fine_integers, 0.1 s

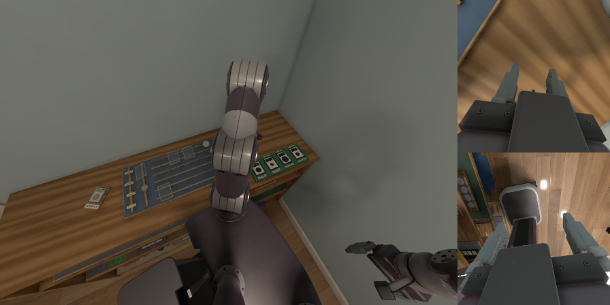R 303 -174 192, 0 0 -100, 0 -100 0, 94. L 288 478 84, 4 27 -96, 91 39 15, 47. Base. Head 59 56. Camera -22 61 742, 29 47 -83, 85 -52 0
30337,-17427,19226,-31414,1,36,9400,28812,47806,8442,-16383,-25213,-3822,4705,0,0,0,10245,9834

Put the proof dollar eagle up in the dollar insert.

30349,-17420,19224,-31420,1,35,9400,24397,51248,8226,-18070,-23334,-4222,4705,-4,0,0,10225,9834
